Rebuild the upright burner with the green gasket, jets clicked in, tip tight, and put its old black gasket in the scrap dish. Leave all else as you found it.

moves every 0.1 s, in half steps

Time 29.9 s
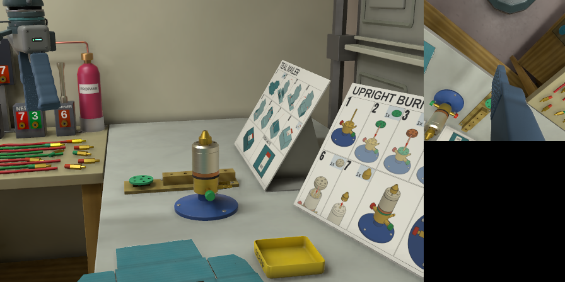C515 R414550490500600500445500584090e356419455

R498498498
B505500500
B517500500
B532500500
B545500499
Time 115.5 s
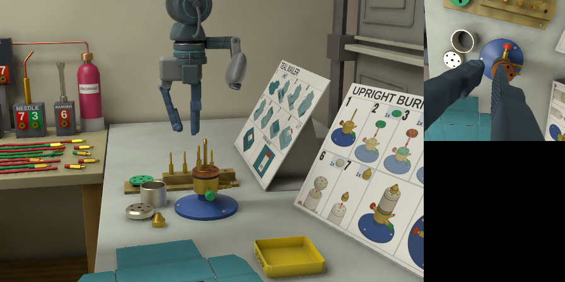C515 R487566508499600500600501507016e418443481

R526470439498510498500
R521492453498510500500
R514524468498508500500
R506546482
R501554494500502498500
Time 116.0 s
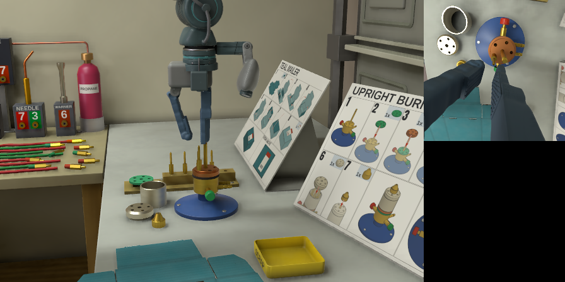C515 R492570498499600500600501500016e421445475

R498552498
R496538499
R494524499500500500500
R494510501
hold
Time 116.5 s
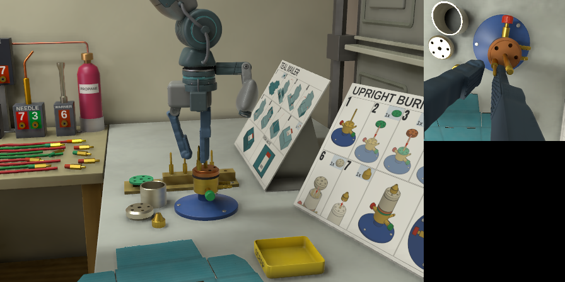C515 R492578498500600500600500500016e425449476

hold
R498496500500500500484
hold
hold
hold
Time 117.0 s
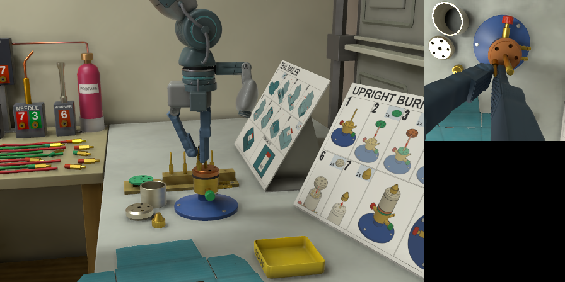C515 R491578498500600500600500500004e425449477

hold
hold
R498496500
R498488500
R498482500
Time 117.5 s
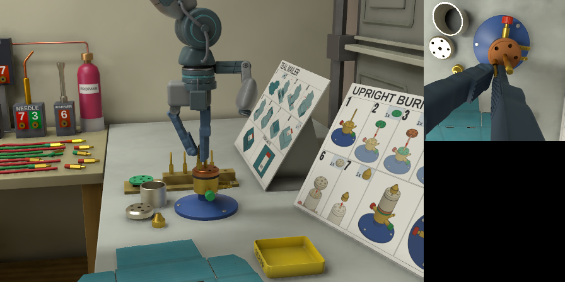C515 R492577498500600500600500500004e425449476

R498484500
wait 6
R496498501
hold
hold
hold
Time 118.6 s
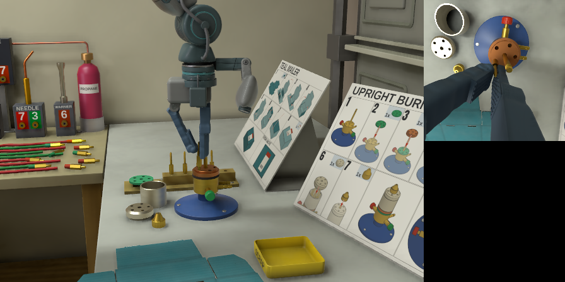C515 R491576499500600500600500500004e424448476

R496470501
R496442501500496500500
R498412500500486500500
R498404502500478500500
R502412510500470500500
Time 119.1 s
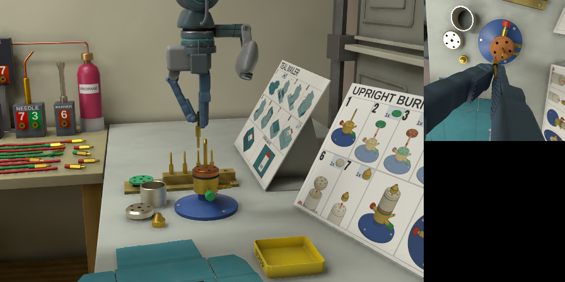C515 R491559499500600500599500512004e418441474

R504436520500466500500
R509466531500462500500
R510490537500460500500
R513512542500460500500
R513524544500462500500
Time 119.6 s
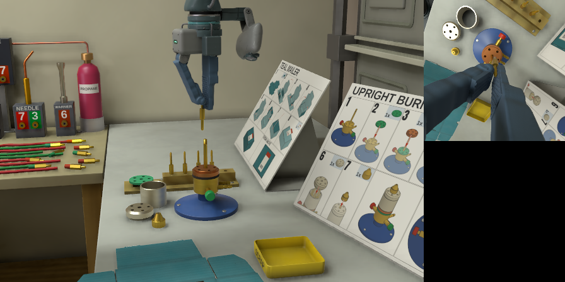C515 R495554508500600499589501546004e417441477

R514534546500462500500
R514540548502460500500
R515544550502460498500
R514544548502460498500
R515544550500460500500
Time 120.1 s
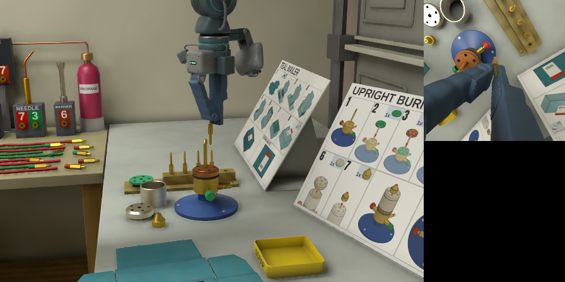C515 R499566521500600499567501575004e424452485

R514544548500460500500
R514544548502460500500
R514542546502462498500
R510534537502470498500
R505526525502478500500
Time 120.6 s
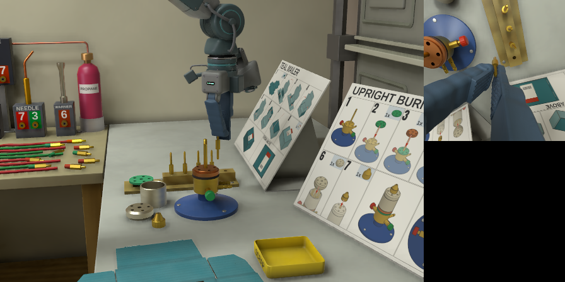C515 R503577532500600499539501592004e429465493

R502512512502488500500
hold
hold
hold
hold
hold
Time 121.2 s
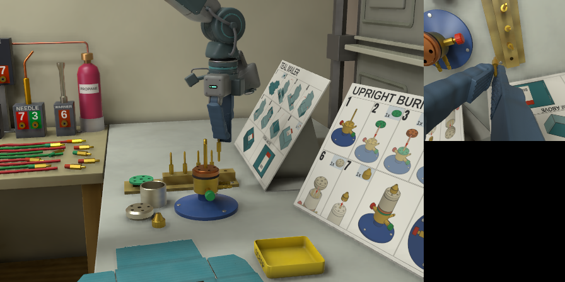C515 R504578533500600500536500593004e430467494

R504502518498486500500
R510508537498472500500
R514516546498466498500
R513520542500468498500
R506526527502480500500
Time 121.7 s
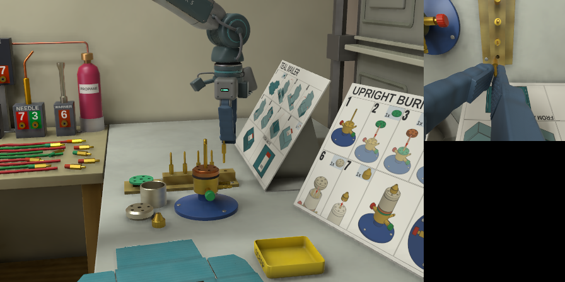C515 R507583543500600498513502599004e432477499

R502530512502490500500
R500530502
R498530500
R498528498
R498526498
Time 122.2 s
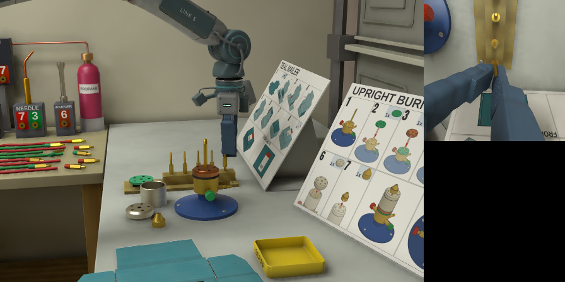C515 R507591543500600499510501599004e433484501

R498514498
hold
R498498498
hold
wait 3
R500498498
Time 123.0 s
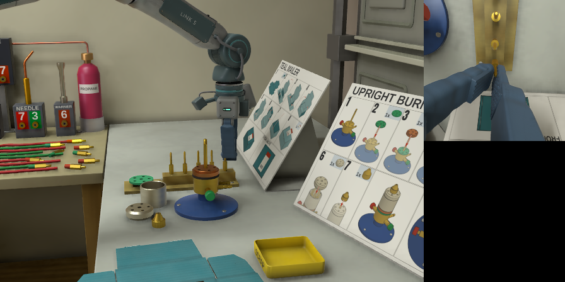C515 R507593543500600499510501599004e434485501

hold
hold
hold
R498498498500500498510
hold
R498498498500500500500
